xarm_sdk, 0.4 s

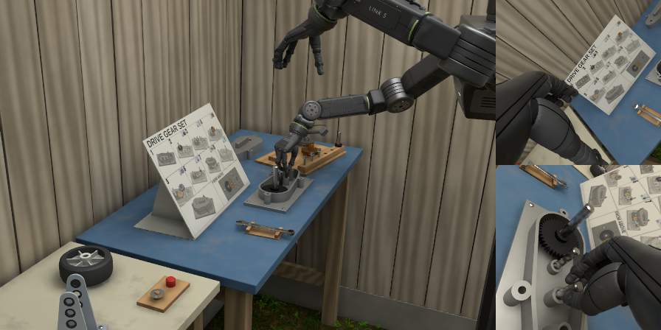R 596 -140 71, 3 3 -100, 61 79 4, 8, tips 12 27 104, 20 47 105, 4 48 105, -9 36 47, -18 35 43. L 512 320 503, 0 0 -100, -90 43 0, 81, tips 13 10 103, 18 -89 104, 3 -90 105, -11 -90 102, -24 -88 86. Base. Camera 357 1631 782, 19 -91 -37, -98 -21 2
right.set_servo_cartesian([596.1, -139.9, 70.5, 177.5, 0.3, 142.4])
right.set_gripper_position(80)
right.move_thumb(12.5, 27.4, 104.3)
right.move_index(20.3, 47.0, 105.4)
right.move_middle(4.5, 48.2, 105.0)
right.move_ring(-8.8, 36.2, 47.2)
right.move_little(-18.2, 35.1, 42.6)
left.set_servo_cartesian([512.0, 320.0, 503.4, -179.9, -0.3, -115.5])
left.set_gripper_position(850)
left.move_thumb(12.7, 10.3, 103.3)
left.move_index(17.7, -89.1, 104.2)
left.move_middle(3.3, -89.6, 105.2)
left.move_ring(-10.5, -90.1, 102.1)
left.move_little(-23.7, -87.9, 85.7)
base.move(0.0, 0.0, 0.0)

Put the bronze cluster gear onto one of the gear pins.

right.set_servo_cartesian([595.7, -140.5, 86.2, 177.4, 0.4, 142.4])
right.set_gripper_position(273)
right.move_thumb(12.4, 19.8, 104.3)
right.move_index(20.2, 58.5, 105.4)
right.move_middle(4.9, 58.2, 105.0)
right.move_ring(-8.8, 34.4, 51.8)
right.move_little(-18.2, 33.5, 46.8)
left.set_servo_cartesian([511.8, 319.9, 503.6, -180.0, -0.2, -115.5])
